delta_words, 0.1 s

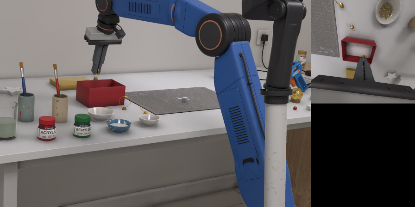R -181 422 1870, -17 95 28, -84 1 -54, 3. Camera 552, 3 27 96, 100 -9 0

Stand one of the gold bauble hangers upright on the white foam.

R left 4 down 12 away 1 close 3
